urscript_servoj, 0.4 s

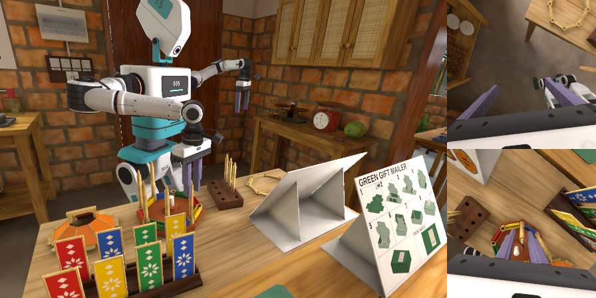R joints 93 61 -98 92 -89 85 39, 483 -365 152, -1 0 -100, -15 -99 0, 34. L joints -15 109 30 117 -68 94 -145, 350 375 300, 0 0 -100, 0 -100 0, 128. Torso joints 368. Base. Camera 837 -899 538, -39 85 -35, 90 44 6
servoj([1.6196, 1.0600, -1.7055, 1.6051, -1.5481, 1.4840, 0.6880]) # right
rq_move(188) # right
servoj([-0.2623, 1.8939, 0.5190, 2.0477, -1.1829, 1.6333, -2.5271]) # left
rq_move(0) # left
set_torso([0.368])
set_base([0.000, 0.000, 0.0000])

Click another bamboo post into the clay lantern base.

servoj([1.6836, 1.0611, -1.6662, 1.6041, -1.5139, 1.5783, 0.6866]) # right
